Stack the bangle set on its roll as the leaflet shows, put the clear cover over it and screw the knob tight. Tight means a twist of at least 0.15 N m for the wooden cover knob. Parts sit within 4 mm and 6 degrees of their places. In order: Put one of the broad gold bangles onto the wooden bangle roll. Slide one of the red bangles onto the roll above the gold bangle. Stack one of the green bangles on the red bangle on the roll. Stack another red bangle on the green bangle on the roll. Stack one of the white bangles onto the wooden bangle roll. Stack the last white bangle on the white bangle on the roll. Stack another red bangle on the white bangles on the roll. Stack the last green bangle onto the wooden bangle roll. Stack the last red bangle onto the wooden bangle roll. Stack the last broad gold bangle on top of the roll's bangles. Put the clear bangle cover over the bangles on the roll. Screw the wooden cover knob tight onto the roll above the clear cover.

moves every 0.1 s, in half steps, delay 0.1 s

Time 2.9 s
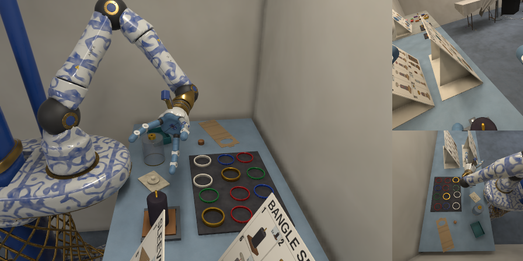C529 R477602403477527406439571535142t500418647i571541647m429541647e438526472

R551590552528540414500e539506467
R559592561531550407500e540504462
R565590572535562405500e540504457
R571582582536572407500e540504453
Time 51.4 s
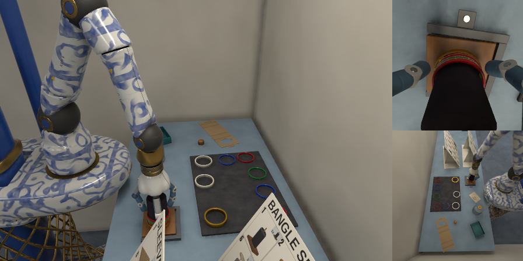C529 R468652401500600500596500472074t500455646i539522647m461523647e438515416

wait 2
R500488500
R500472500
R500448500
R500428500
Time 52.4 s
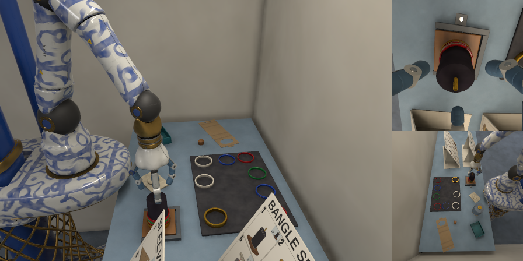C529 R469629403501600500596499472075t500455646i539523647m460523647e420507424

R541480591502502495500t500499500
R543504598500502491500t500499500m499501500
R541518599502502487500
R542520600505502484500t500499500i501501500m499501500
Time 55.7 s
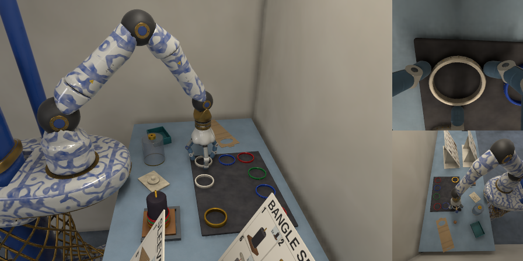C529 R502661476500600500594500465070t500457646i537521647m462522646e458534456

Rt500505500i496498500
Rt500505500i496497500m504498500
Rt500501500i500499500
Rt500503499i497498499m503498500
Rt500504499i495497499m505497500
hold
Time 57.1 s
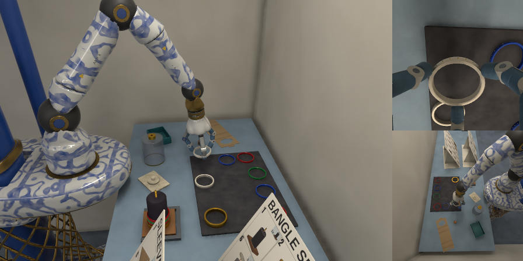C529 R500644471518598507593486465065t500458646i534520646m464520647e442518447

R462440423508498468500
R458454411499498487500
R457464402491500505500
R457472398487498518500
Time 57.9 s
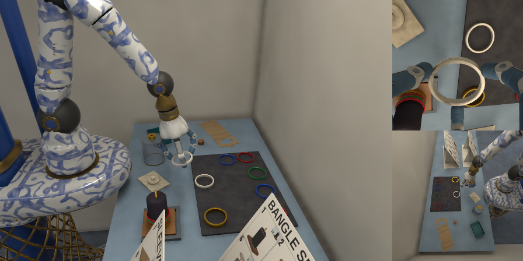C529 R483628434516599502594485469065t500458646i534520646m464520647e419506431

R455478394495498521500
R454480393498498517500
R456488396499498514500
R463514413
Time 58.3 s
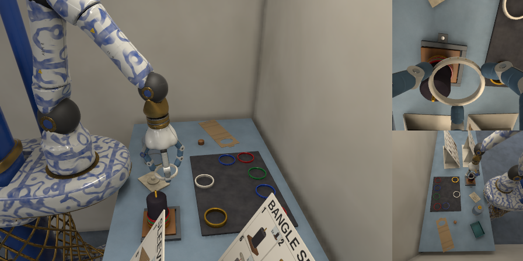C529 R473624412504600501596497471065t500458646i534520646m464520647e414505427

R474538437498500505500
R486544467
R495536487
R499518498
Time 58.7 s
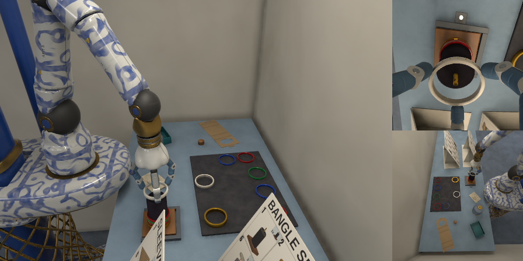C529 R468631401501600501596500472065t500459646i534520646m464520647e419507423

R500506500
hold
hold
R500504500
R499510498
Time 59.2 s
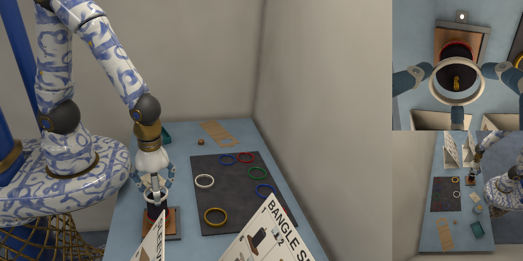C529 R468633401501600500596500472065t500458646i534520646m464520647e421507422

R499514498
R500514500
R500512500
R498514501
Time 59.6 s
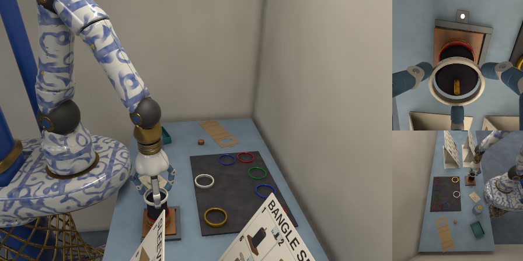C529 R468635400500600500596500472065t500458646i534520646m464520647e423508422

R500524500
R500534500
R500544500
R501548502
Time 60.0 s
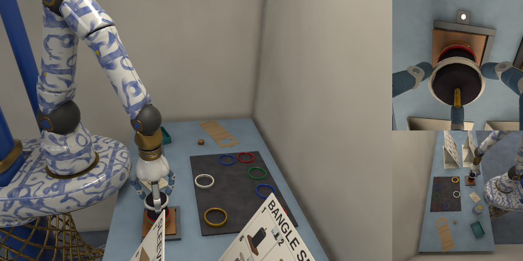C529 R468640400500600500596500472065t500459646i534520646m464520647e428510420

R501544502
R500534500t500503500i497498500m503498499
R499518498t500501500i499499500m501499500
Rt500499500i501500500m499500500
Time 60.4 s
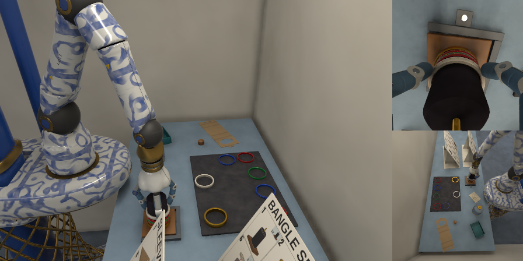C529 R468649401500600500596500472065t500458646i535520647m464520647e436514417

Rt500499500i501501500m499501500
Rt500498500i502501500m498501500
Rt500497500i502501500m498501500
Rt500496500i503502500m497502500
Rt500498500i504502500
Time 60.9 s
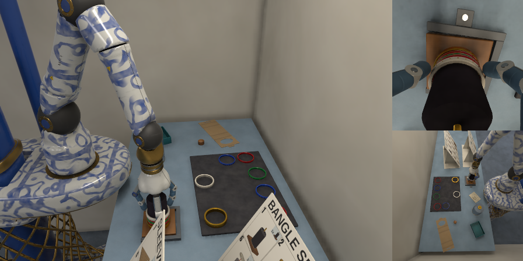C529 R468650400500600500596500472071t500455646i537521647m462522647e437514416

Ri503502500
hold
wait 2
R500486500
R500470500
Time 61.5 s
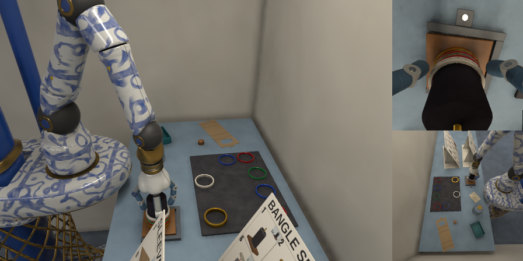C529 R468649400500600500596500472076t500454646i540523647m460523647e436514417

R500444500
R501422502t500499500
R509406513
R520406528500504500500i501501500m499501500
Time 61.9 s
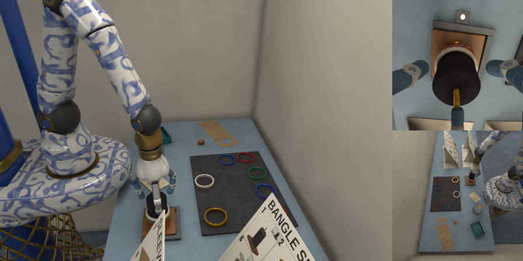C529 R468637401501600500596499472076t500453646i540523647m460523647e427509421

R539440554499508494500
R559478577499510487500t500499500
R566510591501512481500
R566526591503514476500i501500500m499500500
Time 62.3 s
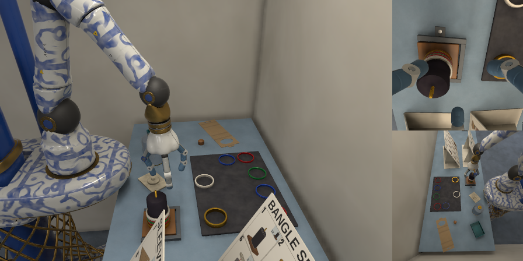C529 R478627413507600499594493466078t500453646i541524647m459524647e417506426

R565532589505514477500
R565536588507514484500
R565542588508514498500
R564548583507512512500
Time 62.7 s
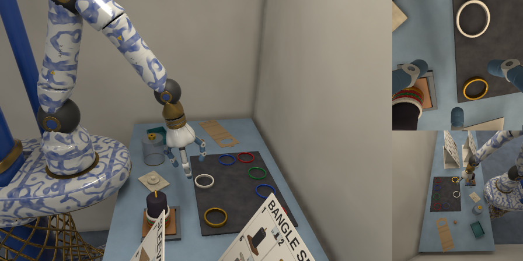C529 R492634432519598500588483456079t500452646i541524647m459523647e426509431

R560560575504510523500
R549570560501508527500
R529564536499504519500
R511550517500502509500
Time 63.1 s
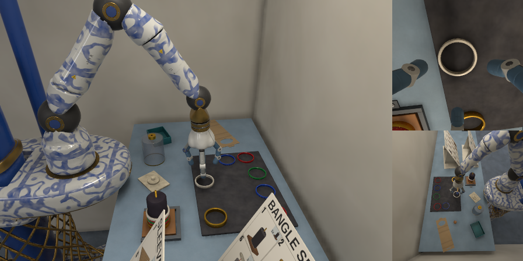C529 R502646446502600500587498450079t500452646i541524647m459523647e447520438

R502528504
hold
hold
hold
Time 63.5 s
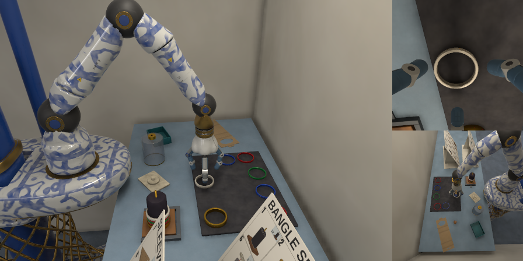C529 R503651447500600500586500449079t500452646i541524647m459523647e454525440

R497516499t500501500i499500500m501500500
R497534499
R497542499t500504500i494497500m506497500
R499538498t500501500i499500500m501500500
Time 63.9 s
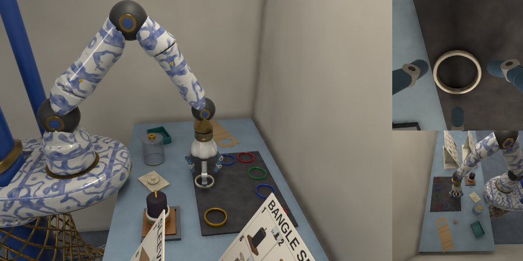C529 R503656447500600500586500449078t500453646i541524647m459523647e455526440

R499530498
R500520500i502501500m498501500
R500508500
hold
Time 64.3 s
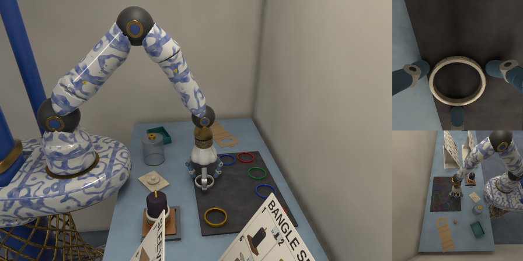C529 R503661447500600500586500449075t500454646i540523647m461523646e459530441

Rt500505500i496497500m504498500
hold
Ri496497500
Rt500505500i496498500m504497500
Rt500505500i496498500
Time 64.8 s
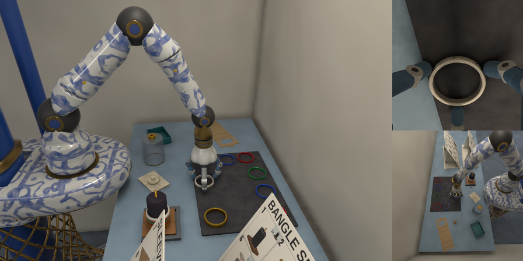C529 R503661447500600500586500449070t500457646i537521647m462522646e459530441

Rt500505500i495498500m504498500
Rt500501500i499500500m500500501
Rt500504500i495497499m505497500
Rt500504499
Rt500505499i494496499
Ri495497499
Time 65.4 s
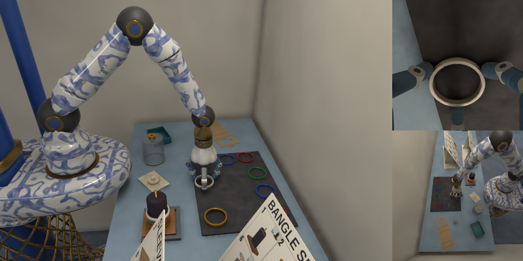C529 R503661446500600500586500449066t500459647i534520647m463521646e459530441

Rm505497499
hold
R500500500
R500490500
R499470498501500497500
R496442497501500493500
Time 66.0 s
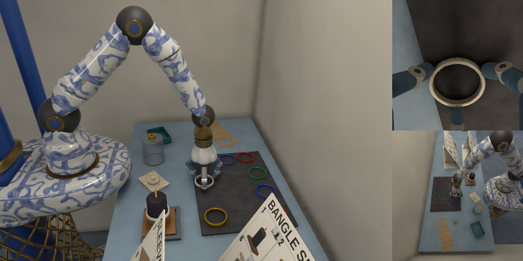C529 R503660447500600500586500449065t500460646i534520647m463521646e459530441

R490424490502498483500
R482416480503494473500
R472416465501492470500
R462420452498490471500
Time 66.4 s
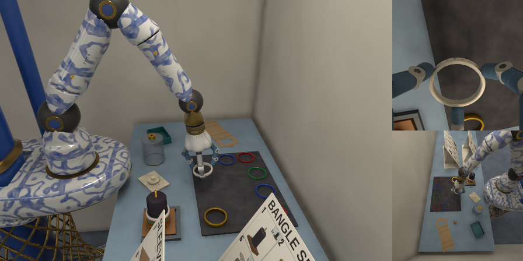C529 R499642442518598502587485452065t500460646i534520647m463521646e440515436

R454428441496490480500
R446440432493490495500
R444452424492490511500
R445464421492488523500
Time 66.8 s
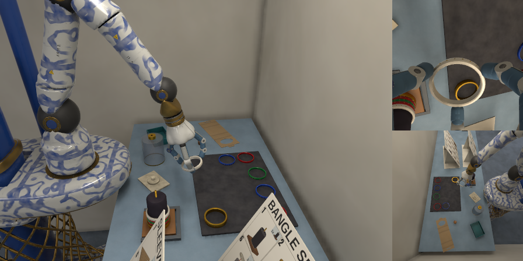C529 R490630431526597501588477459065t500460646i534520647m463521646e424508431

R443468417492488527500
R440470417495488528500
R439478415498490526500
R439490415501492522500
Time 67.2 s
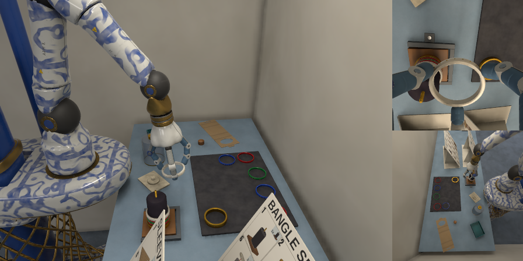C529 R478623414509600499594491468065t500460646i534520647m463521646e414505428

R450514430502494515500
R468544454
R485556476
R495544491
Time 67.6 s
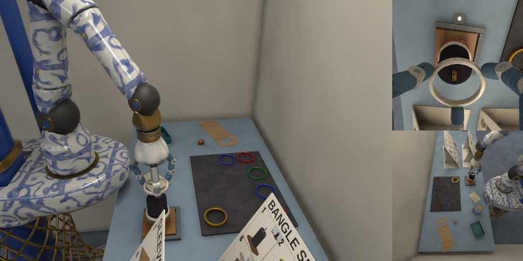C529 R468628401501600501596499471065t500460646i534520647m463521646e416506424

R499524498498500501500
hold
R500502500
hold
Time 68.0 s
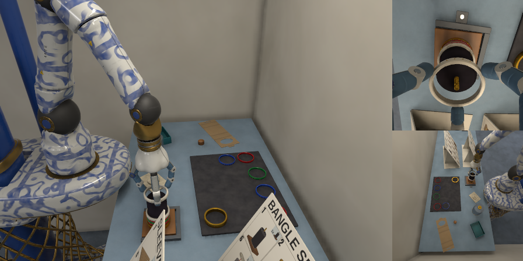C529 R468633401500600500596500471065t500460646i534520647m463521646e421507423

Rm506498499
R498502501
R498508501
R500514500
R500516500
R500516500
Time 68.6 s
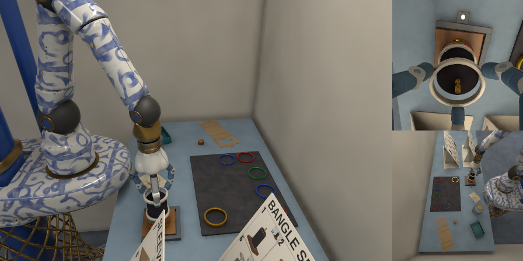C529 R468634401500600500596500471065t500460646i534520647m464521646e423508422

R500516500
R503524501
R501540502
R500548500
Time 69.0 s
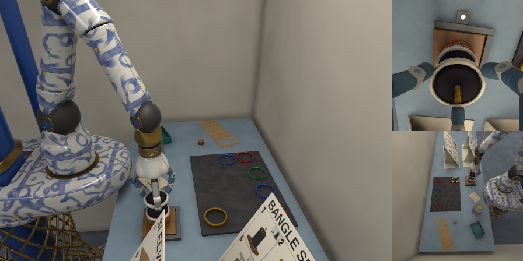C529 R468640401500600500596500471065t500460646i534520647m464521646e429510420

R500544500
R500530500t500502500i498498500m503498500
Rt500499500i499500500m500500501
Ri501501500m499501500
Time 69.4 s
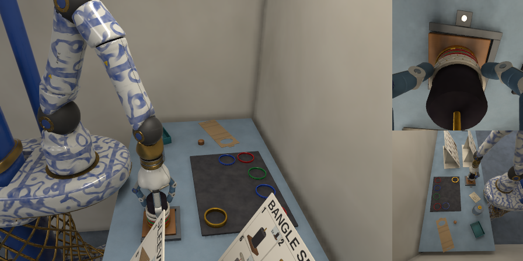C529 R468647401500600500596500471065t500460646i535520647m464521646e434513418

Rt500498500i501501500m499501500
R500500500t500498500i502501500m498501500
Rt500497500i503501500m498501500
Rt500496500i504502500m497501500
Rm499501500
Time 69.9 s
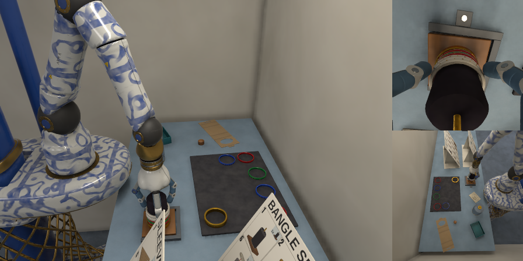C529 R468648401500600500596500471071t500457647i537521647m461523647e435513418

Rm499500500
hold
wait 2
R500488500
R500470500
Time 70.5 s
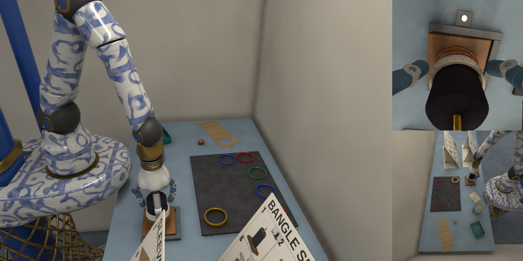C529 R468648401500600500596500471076t500454647i540523647m460523647e435513418

R500444500
R503424501
R517412506499498498500
R538414515498498496500
